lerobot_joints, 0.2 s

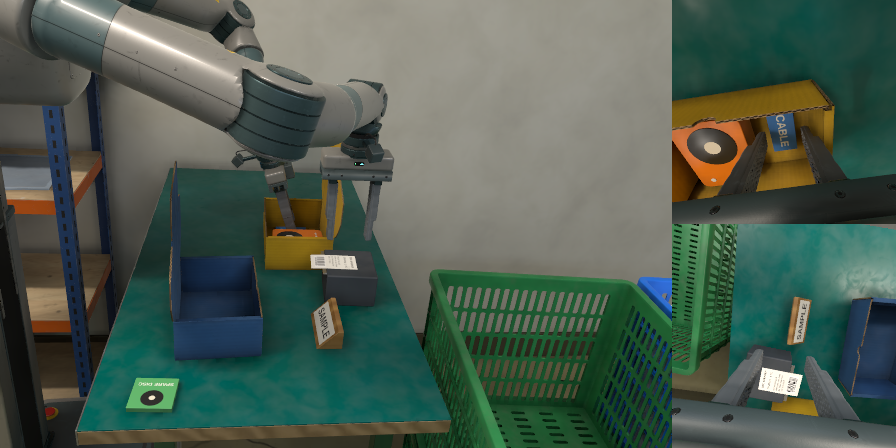R joints 74 34 -89 95 -104 82 -24, 622 -161 202, 1 2 -100, -100 6 0, 63. L joints 74 38 -124 105 39 -51 -90, 563 224 41, 30 -2 -95, 7 100 0, 51. Torso joints 899. Base. Camera 359 -1138 695, 21 88 -43, 98 -19 9
{"right_j1.pos": 74.0, "right_j2.pos": 33.6, "right_j3.pos": -89.2, "right_j4.pos": 95.1, "right_j5.pos": -104.0, "right_j6.pos": 81.7, "right_j7.pos": -24.1, "right_grip.pos": 49, "left_j1.pos": 74.5, "left_j2.pos": 38.0, "left_j3.pos": -123.8, "left_j4.pos": 105.1, "left_j5.pos": 39.3, "left_j6.pos": -51.4, "left_j7.pos": -89.7, "left_grip.pos": 40, "t1.pos": 899.3, "forward.pos": 0.0, "left.pos": 0.0, "turn_left.pos": 0.0}

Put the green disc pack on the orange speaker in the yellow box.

{"right_j1.pos": 70.7, "right_j2.pos": 43.8, "right_j3.pos": -87.7, "right_j4.pos": 100.4, "right_j5.pos": -103.2, "right_j6.pos": 76.2, "right_j7.pos": -29.0, "right_grip.pos": 53, "left_j1.pos": 81.5, "left_j2.pos": 40.7, "left_j3.pos": -123.2, "left_j4.pos": 112.8, "left_j5.pos": 44.6, "left_j6.pos": -55.7, "left_j7.pos": -90.9, "left_grip.pos": 40, "t1.pos": 899.4, "forward.pos": 0.0, "left.pos": 0.0, "turn_left.pos": 0.0}
